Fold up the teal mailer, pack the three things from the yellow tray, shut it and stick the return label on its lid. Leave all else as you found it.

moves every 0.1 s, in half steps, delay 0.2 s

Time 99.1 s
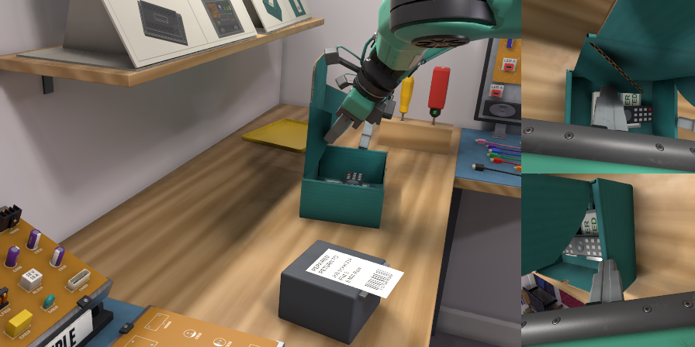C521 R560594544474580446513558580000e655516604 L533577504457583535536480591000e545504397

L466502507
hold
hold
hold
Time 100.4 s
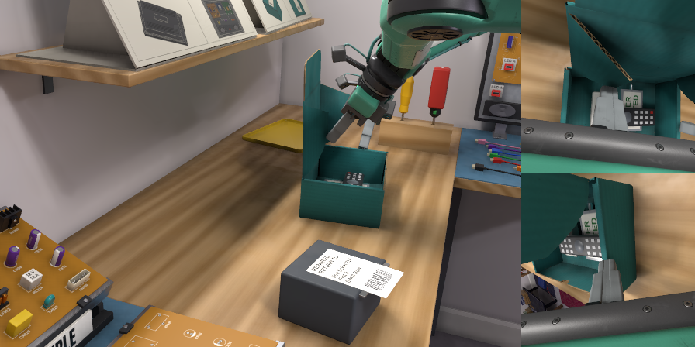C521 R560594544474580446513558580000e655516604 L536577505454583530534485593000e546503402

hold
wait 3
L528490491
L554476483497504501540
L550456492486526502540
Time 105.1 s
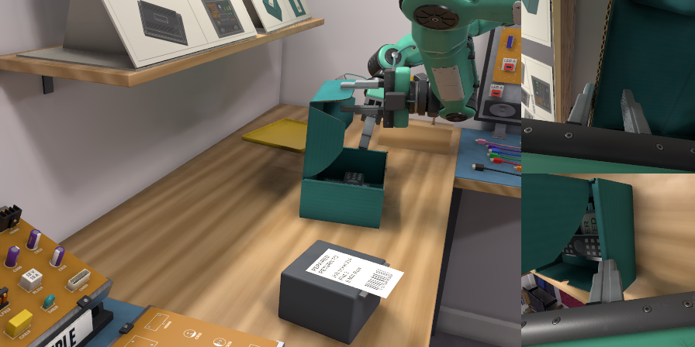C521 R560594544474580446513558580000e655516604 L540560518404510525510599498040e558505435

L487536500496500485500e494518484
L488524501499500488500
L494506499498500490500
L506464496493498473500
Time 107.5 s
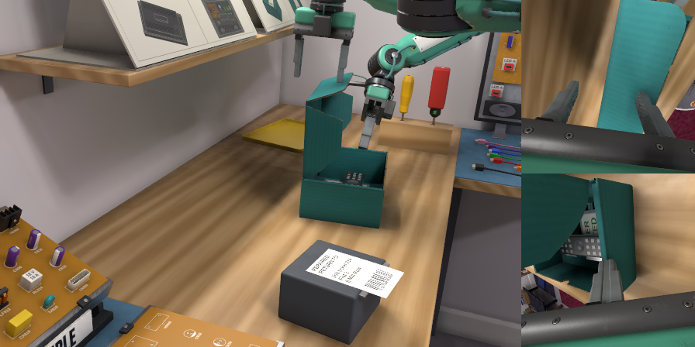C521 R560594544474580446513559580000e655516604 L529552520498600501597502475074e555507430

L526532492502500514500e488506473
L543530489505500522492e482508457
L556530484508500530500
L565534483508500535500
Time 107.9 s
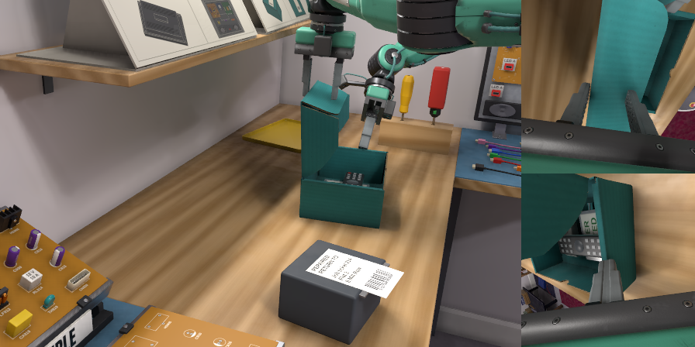C521 R560594544474580446513559580000e655516604 L532561519496600501597504475046e555511428

L563538483510500540500
L558542485510500540500
L538532489506500525500
L515518496503500508497
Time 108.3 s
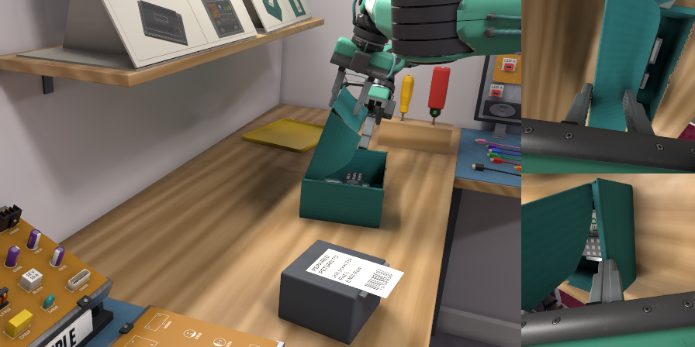C521 R560594544474580446513558580000e655516604 L544566516472596507593529476040e552513420

hold
hold
hold
hold
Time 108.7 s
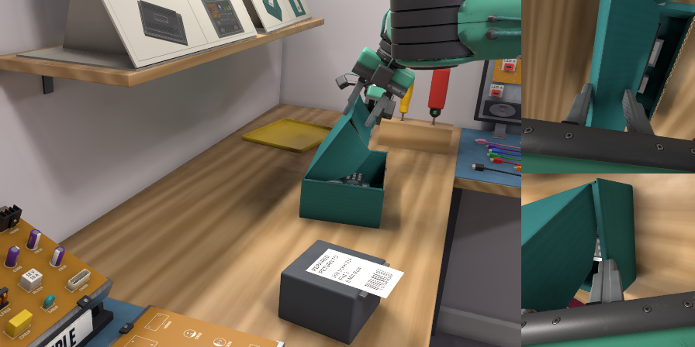C521 R560594544474580446513558580000e655516604 L549570515461592510589540478039e551515419

L514522489502500514500
L527540479507500527500
L531550479507500532500
L526548486508500530500e506510511
L522548490507500527500e510514518
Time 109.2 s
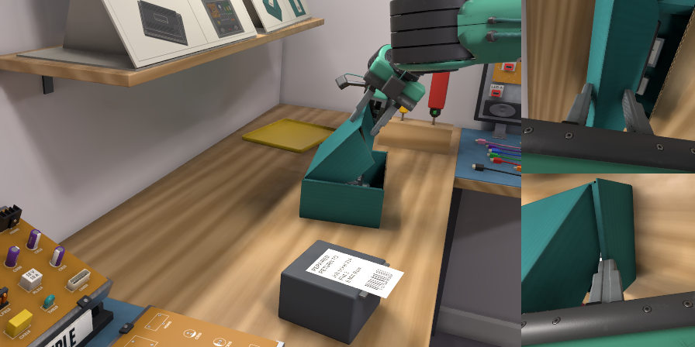C521 R560594544474580446513559580000e655516604 L553574513450586513583552479039e551516418

L517548492504500524500
L511546494503500517500
L509542495503500508507
L511530494499498493500
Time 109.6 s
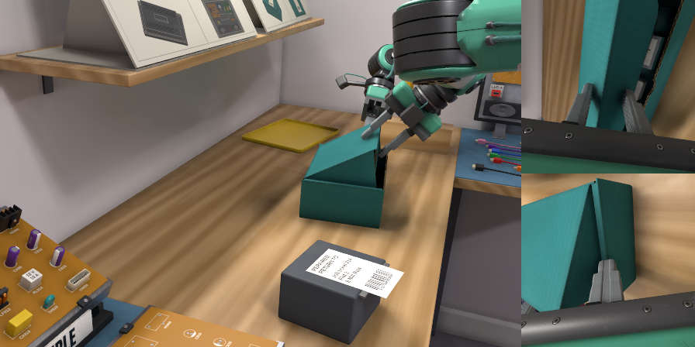C521 R560594544474580446513558580000e655516604 L558583511435574517572567481039e553520421

L514518493493498477520
L519514493491500467500
L523518493493500468500
L523524493495500473500
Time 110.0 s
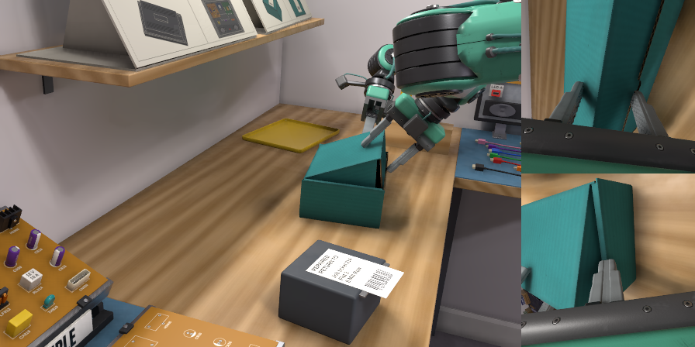C521 R560594544474580446513559580000e655516604 L560588510442580515577560480062e554524421

L518526495495500478500
L515530496496500485500e503510499
L515534496497500488500
L512536497497500492500
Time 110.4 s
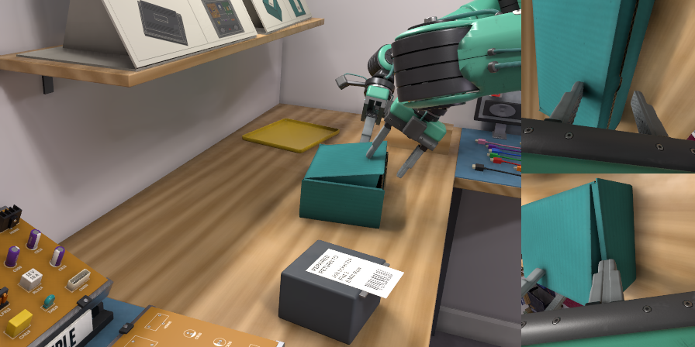C521 R560594544474580446513558580000e655516604 L564592509457590511587544478062e554527419

L505530498498500495500
L503520499
L501508498501500498500
L501508498
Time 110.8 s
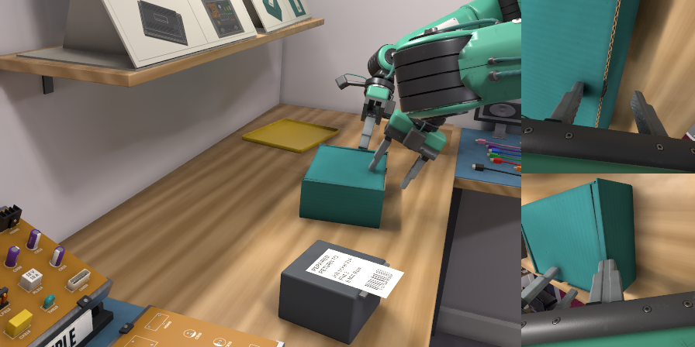C521 R560594544474580446513558580000e655516604 L566598509461592510589540477063e555530419

hold
hold
L501474498
L500442491500500500463
L493438453505504509500
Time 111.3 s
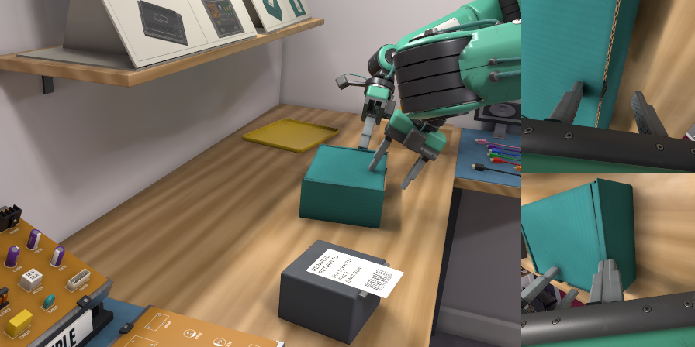C521 R560594544474580446513558580000e655516604 L567598509461592510589540477063e555531419

L490460407508508521500e465464418
L487484380513510530500e466470396
L488498372515512535500e474480389
L489506370514514537500e482486386
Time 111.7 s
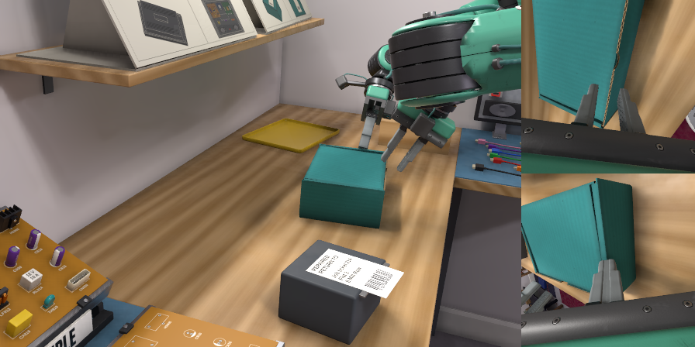C521 R560594544474580446513559580000e655516604 L566588500455588514585547476026e551524409

L488506372514514537500e491490386
L488508372516514538500e498490385
L488508372516514536500e509498374
L488506372516514536500e533528341
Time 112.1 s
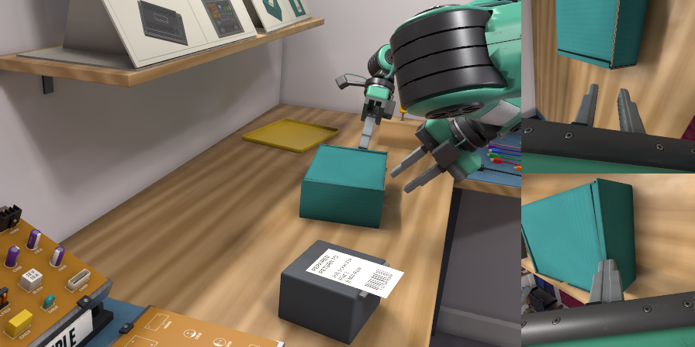C521 R560594544474580446513558580000e655516604 L563587472436571528567570475026e547522386

L488504372516512536500e568554304
L489502370515512535500e602552283
L490500372512510532500e627530285
L493494371506506520500e647498299
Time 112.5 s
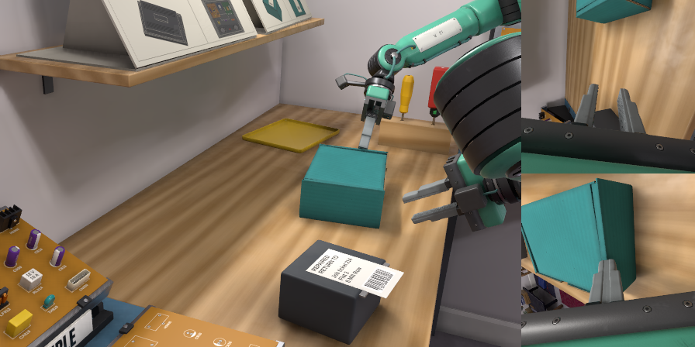C521 R560594544474580446513559580000e655516604 L561588446424548543544587479026e554527353

L495488372e648460326
L497484371501502503500e651434353
L494488378
L473512406
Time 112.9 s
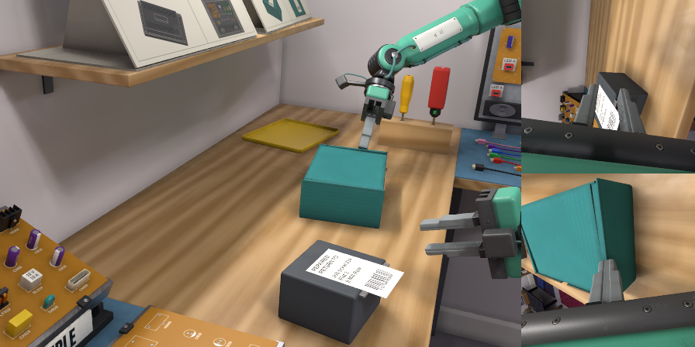C521 R560594544474580446513558580000e655515604 L560586418420535549530594482026e582528311

L453538439
L461536471
hold
hold
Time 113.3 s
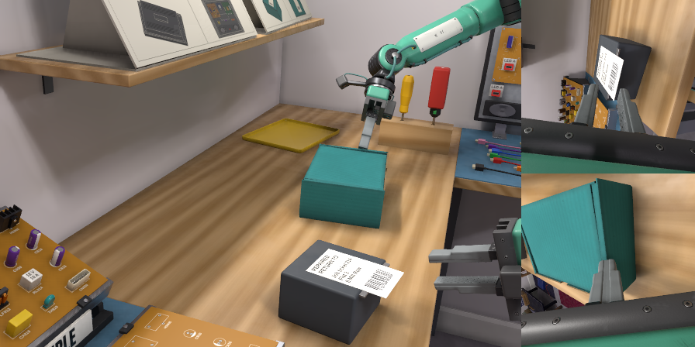C521 R560594544474580446513558580000e655516604 L555588398420534550529594483026e601516296

L501502503
hold
hold
L501502503
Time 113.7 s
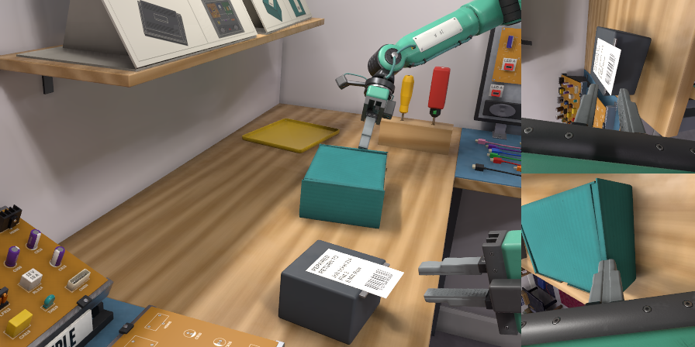C521 R560594544474580446513558580000e655516604 L553590397420534549529594483026e601516296

L500502504
hold
hold
hold
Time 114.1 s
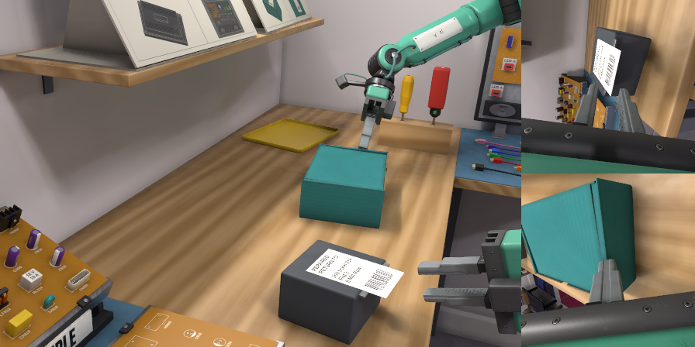C521 R560594544474580446513558580000e655516604 L553590397420534549529594483026e601517296

L491516516
L480528530
L468526532
L466516526498498499500
L472508518
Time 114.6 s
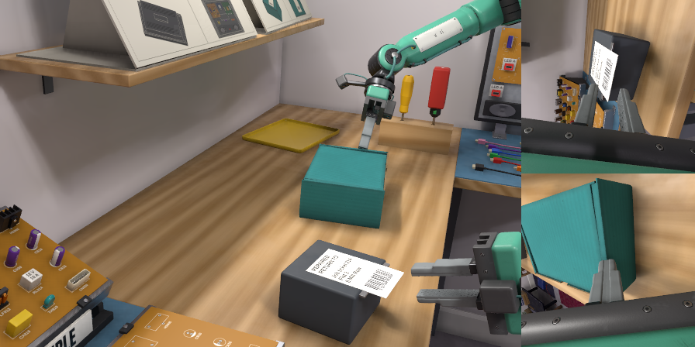C521 R560594544474580446513558580000e655516604 L550592400420534550529594483026e597520299

L481504513
hold
hold
hold
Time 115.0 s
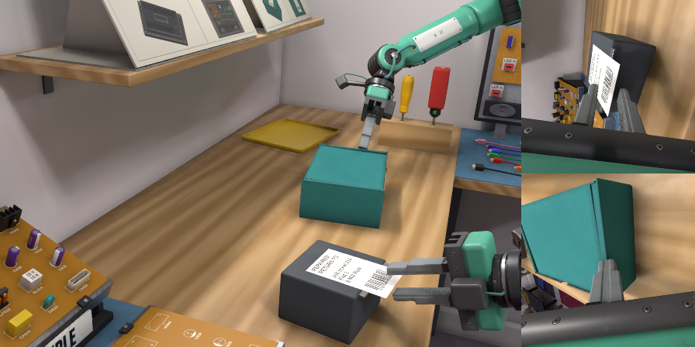C521 R560594544474580446513558580000e655516604 L545594404420534549530594482026e592523303

L499502502500500500474
hold
hold
hold
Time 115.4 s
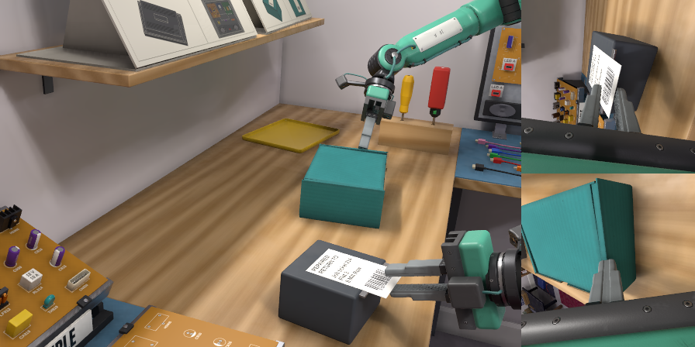C521 R560594544474580446513558580000e655516604 L544594405420534549530594482007e592523303

hold
hold
L505496498
L509480495499500497500
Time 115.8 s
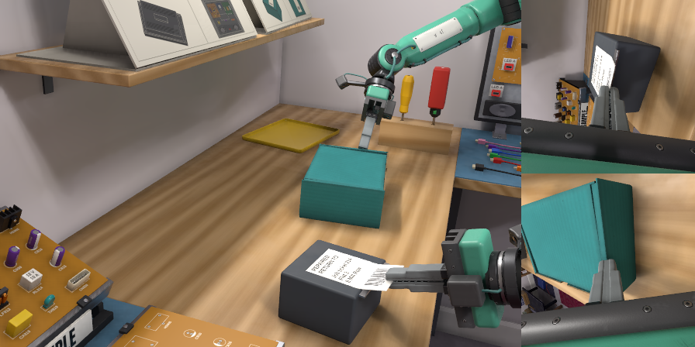C521 R560594544474580446513558580000e655516604 L544593405419533549528594483001e592523303

L518460489e523466478
L525444485
L535432481
L536428484
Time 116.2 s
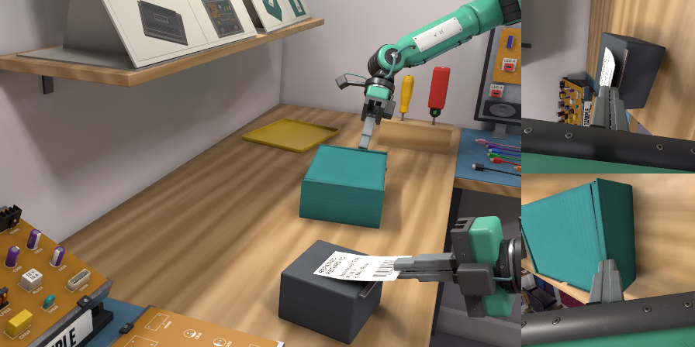C521 R560594544474580446513558580000e655516604 L546587403420534549529594482000e594519300

L502450514
L463478556
L459494589e403532559
L478492602e395538575
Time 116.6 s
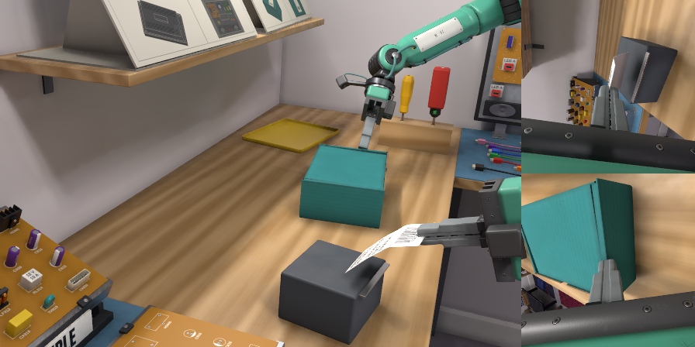C521 R560594544473580446513558580000e654516604 L550575403420534549530594482000e602512295

L497488607e398538583
L506488606e407542592
L510486608e412542601
L511488606e420540607
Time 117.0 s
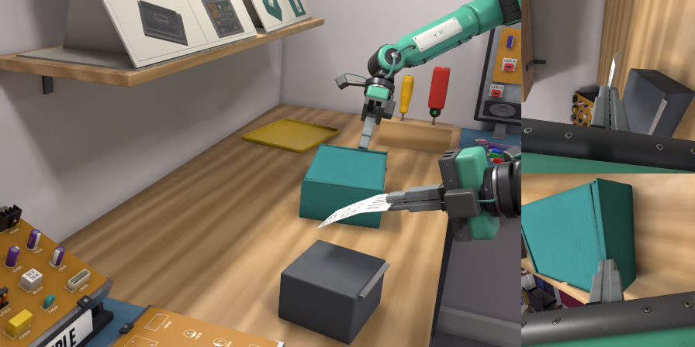C521 R560594544474580446513558580000e655516604 L546573424420534549530594482000e582520309

L511488606e429536613
L511488606500498500500e437534619
L513490607498492495500e441534634
L515490606494488489500e450532642
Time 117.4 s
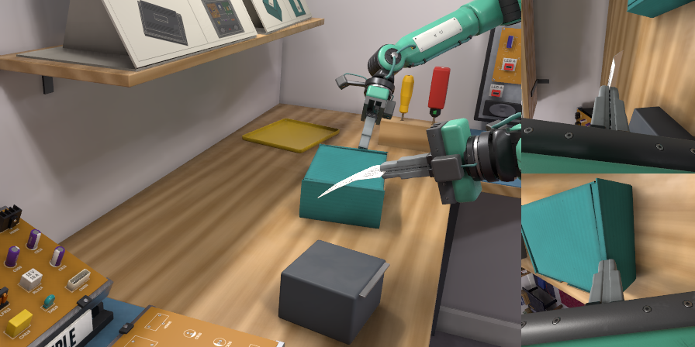C521 R560594544474580446513558580000e655516604 L548570447420535548530594482000e565529332

L517490607493486486500e461530647
L518492605493484486500e473526646
L519496603495484487500e487524644
L519500603495484487500e498522640
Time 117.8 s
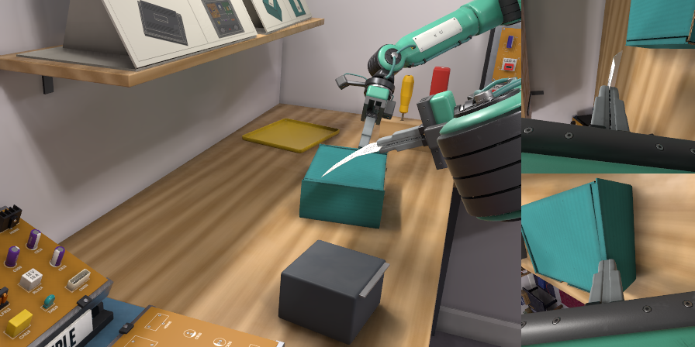C521 R560594544474580446513558580000e655516604 L551567469419543540539590482000e554537361

L518502605495486487500e508518636
L516504604495486487500e517514631
L516506604493486486500e526512626
L514508603495486487500e531508620
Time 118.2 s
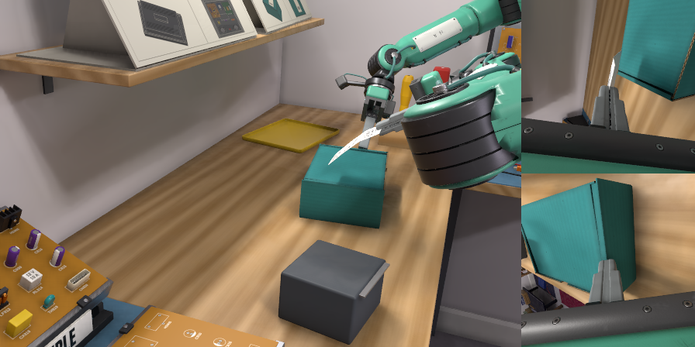C521 R560594544474580446513558580000e655516604 L555567491420552529549585483000e554542391

L514508603497492492500e534500608
L513508596e533496592
L507506561e520494553
L502504521
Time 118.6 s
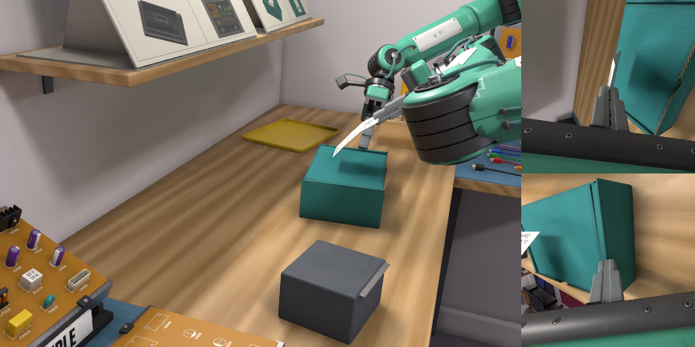C521 R560594544474580446513559580000e655516604 L558568513422559520557581485000e560544416

hold
hold
hold
hold
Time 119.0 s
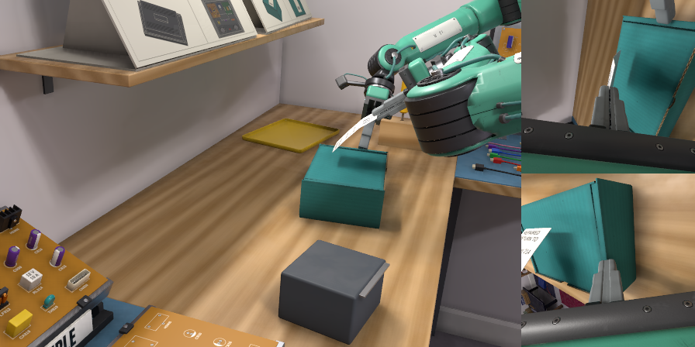C521 R560594544474580446513558580000e655515604 L559568518422559521557581485000e563543423

hold
L499502497
hold
hold
hold
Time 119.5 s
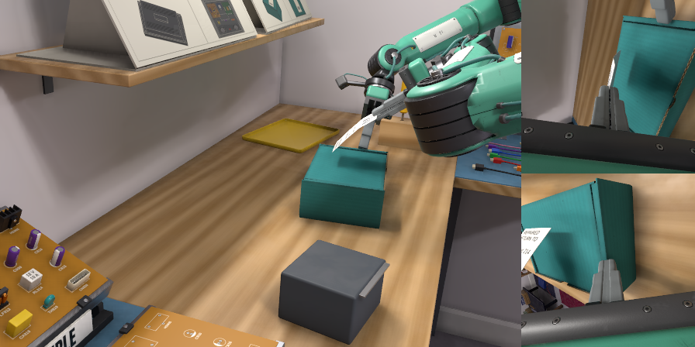C521 R560594544474580446513559580000e655515604 L559568518422559521557581485000e563543423

L494538493500498500500
L490572489
L494578489
L501562494
L505550498
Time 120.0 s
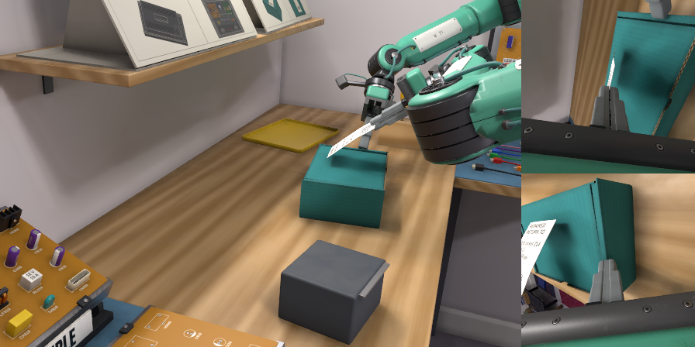C521 R560594544474580446513559580000e655516604 L558575517422559520557581485000e564546421

L505546498
L505540498
L503536497
L501522498e501500503
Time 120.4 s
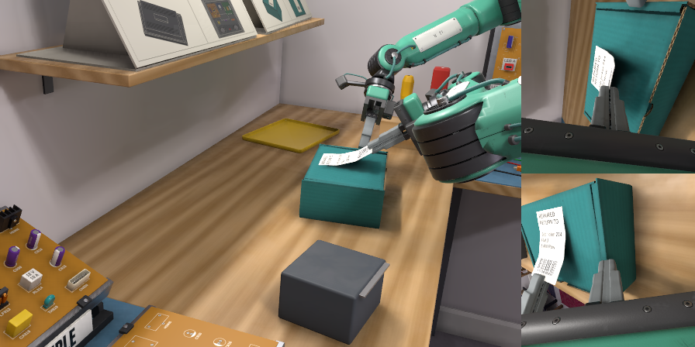C521 R560594544474580446513559580000e655515604 L558586517421559520557581485000e566551420

hold
hold
L500502500500500500500
hold
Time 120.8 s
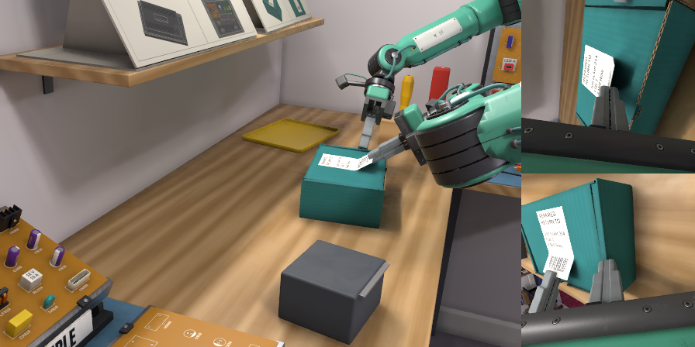C521 R560594544474580446513558580000e655515604 L559590516421558520556581485000e567552420

hold
hold
L500502500501500498510
L500502500500500500508
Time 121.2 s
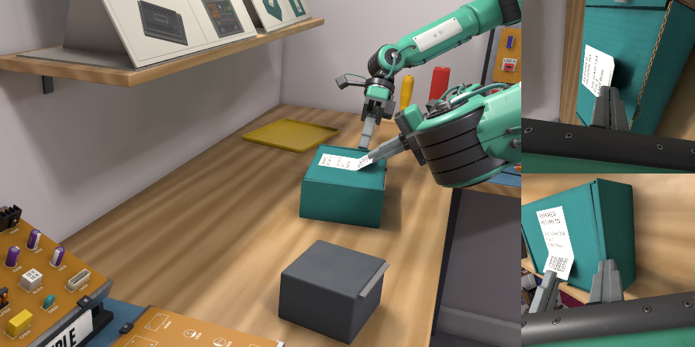C521 R560594544474580446513558580000e655516604 L558590516421558520556582486000e567552420

L498502499500500500506
L493492501497500492500
L486480502497500483517
L491480500494500475500
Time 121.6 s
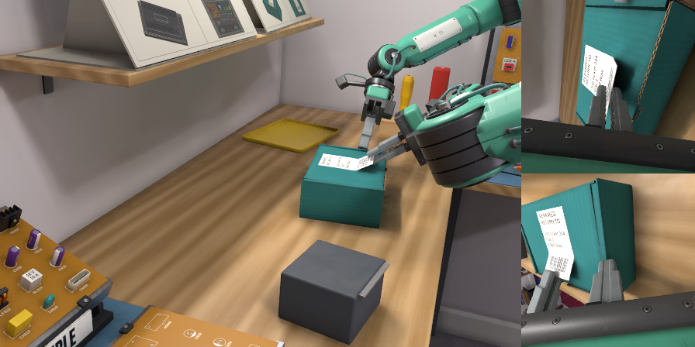C521 R560594544474580446513559580000e655516604 L558590516421558520556582486015e567552420

L508490497493500468508
L526500492492500464500
L535504490491500463500
L538496489491500463500
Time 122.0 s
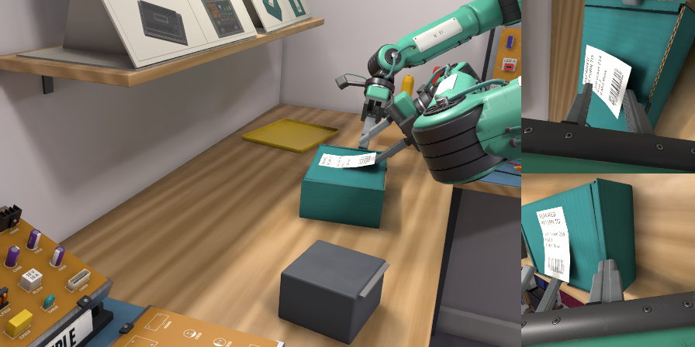C521 R560594544474580446513559580000e655515604 L558587517432571517569570482040e566551419

L532486493491500463460
L492482503491500463500
L441484513489500462500
L409490520490500460500
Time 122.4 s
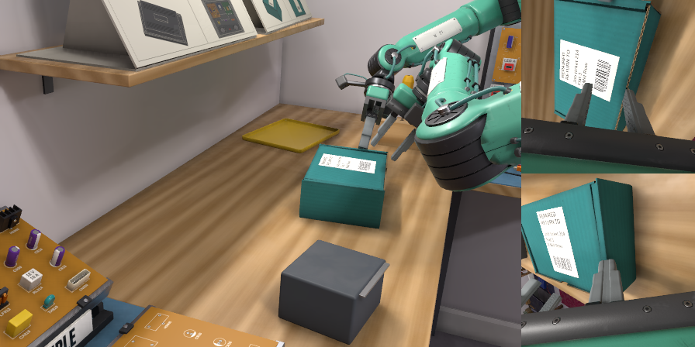C521 R560594544474580446513558580000e655515604 L565585515454588512585548478040e567553419

L404502522490500460500
L416528521490500460500
L427552520491500463500
L456560510494500475500
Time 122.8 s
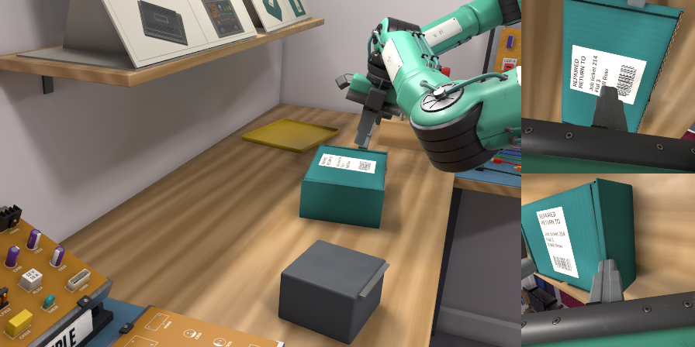C521 R560594544474580446513558580000e655515604 L550583519481598505595519475000e566547425

L481554502
L496536498
hold
L499494497
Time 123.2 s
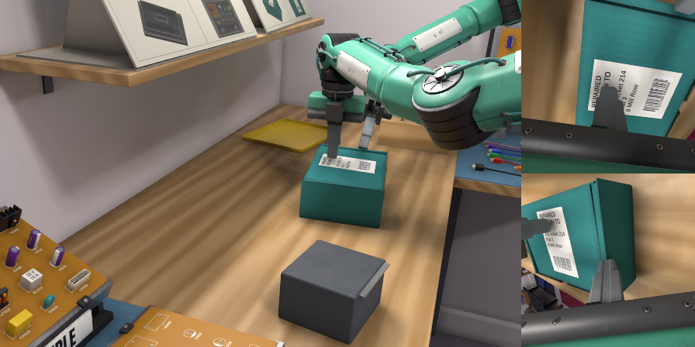C521 R560594544474580446513559580000e655515604 L540593521501600500597499475000e569543433

L501474498
L526474492
L555492486e496518474
L551520484e502524477
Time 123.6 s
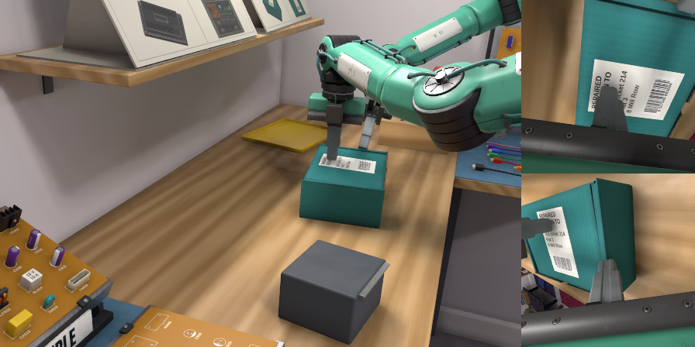C521 R560594544474580446513559580000e655515604 L540592521500600500597500475000e568543433

L527536493
L508534497
hold
L501492498
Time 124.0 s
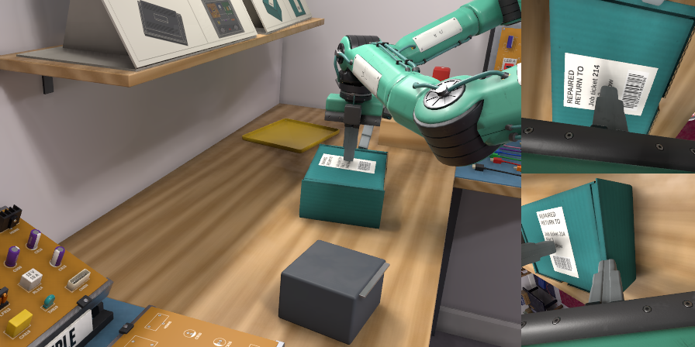C521 R560594544474580446513558580000e655515604 L548594519500600500597500475000e569548428

L503474499
L527474493
L559492485
L556518484
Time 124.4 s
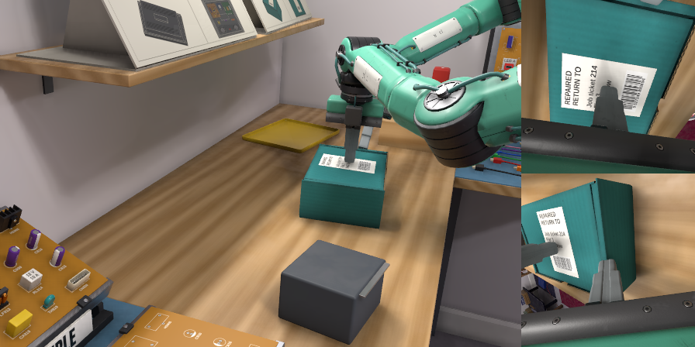C521 R560594544474580446513559580000e655515604 L549592519500600500597500475000e568547428

L528536491
L508532497
hold
R503510499 L500492500
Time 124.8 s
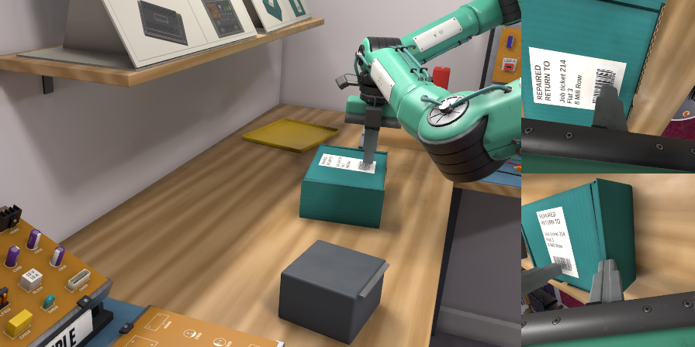C521 R560594544474580446513558580000e655515604 L558594516499600500597500475000e570552425

R503494499 L498474499
R502488496 L498470499
hold
hold
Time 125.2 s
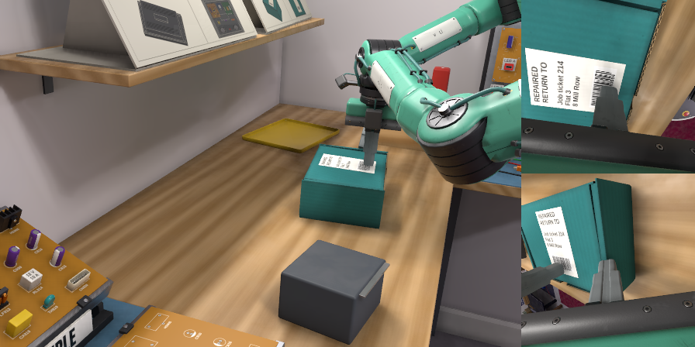C521 R560594544475581446513558581000e655515604 L558593517500600500597500475000e570552425

hold
hold
hold
hold
